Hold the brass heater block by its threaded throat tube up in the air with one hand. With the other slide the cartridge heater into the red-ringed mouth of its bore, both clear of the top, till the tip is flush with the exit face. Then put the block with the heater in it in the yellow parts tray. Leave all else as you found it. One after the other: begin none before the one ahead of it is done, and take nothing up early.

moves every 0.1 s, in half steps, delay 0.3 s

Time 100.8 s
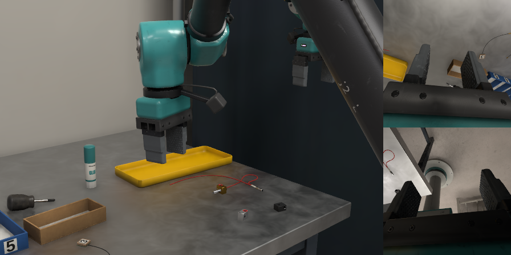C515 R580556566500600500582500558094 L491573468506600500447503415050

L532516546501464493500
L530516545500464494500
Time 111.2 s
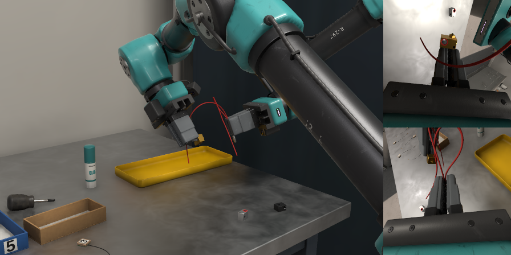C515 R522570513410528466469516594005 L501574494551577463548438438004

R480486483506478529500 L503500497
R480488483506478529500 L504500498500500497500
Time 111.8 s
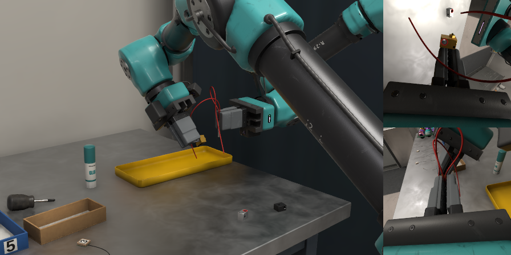C515 R516565508417502445445496583005 L502574493553576462548437439004

R479496485 L503500503498500499500
R491496492
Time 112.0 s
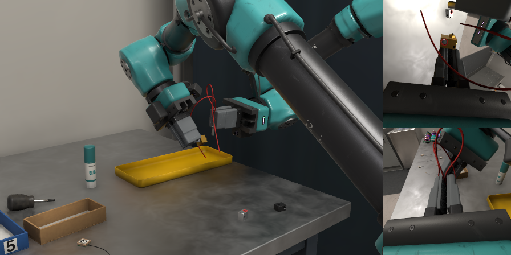C515 R512564505419497441441492581005 L502574493553576462548437439004

R497500497
hold
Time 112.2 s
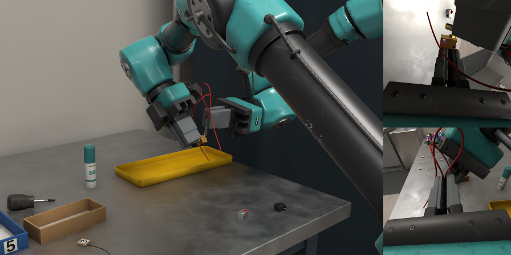C515 R509563503420497440441491580005 L503574493553576462547436439004

hold
hold
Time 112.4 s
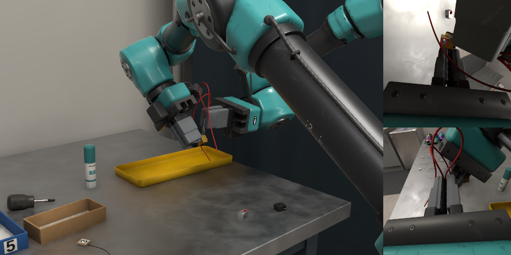C515 R509563502420497440441491580005 L503574493553576462547436439004

R495500503488500492506
R489498506477500483500
R489500506473498479500
R492500506473498479500
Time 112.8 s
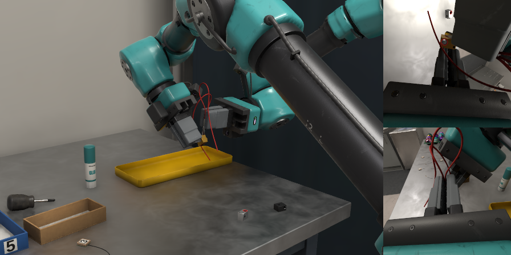C515 R509563502420497440441491580005 L503574493553576462547436439004

R491502508473500479500
R489502506473500479500
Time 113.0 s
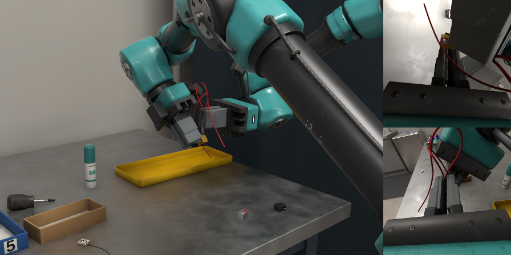C515 R507563503420497440440504580005 L503574493553576462547436439004

R489504506473500479500
R489504506473498479500
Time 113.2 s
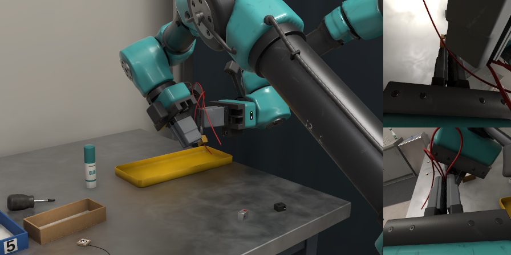C515 R506563504420497440441517579005 L503574493553576462547436439004

R490504505472498481500
R490504505472500481500
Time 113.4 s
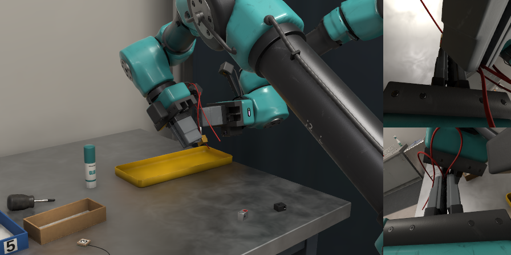C515 R505564505420497440442530576005 L503574493553576462547436439004

R492504506473500479500
R492506506474500481500
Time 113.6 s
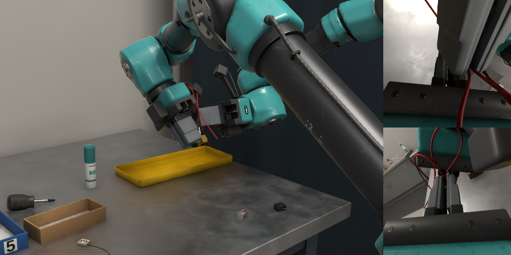C515 R504564505420497440444539573005 L503574493553576462547436439004

R496506502484500488500
R500504497
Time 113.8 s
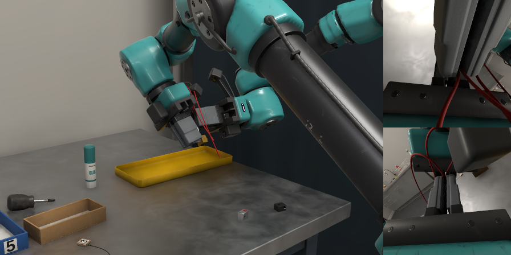C515 R503564506420496441448554567005 L503574493553576462547436439004

R501502498
hold
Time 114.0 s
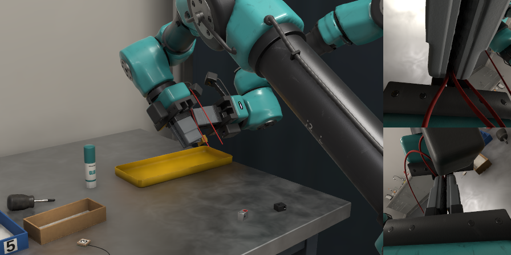C515 R502565506420496441451561562005 L503574493553576462547436439004

hold
hold
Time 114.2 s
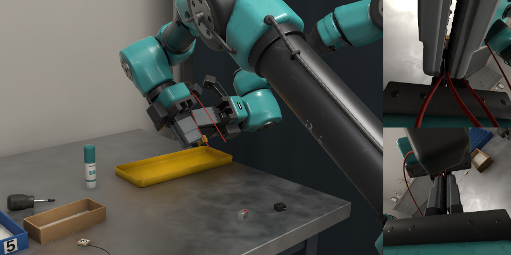C515 R502565506420496441452564560005 L503574493553576462547436439004

R501502498
R501502496
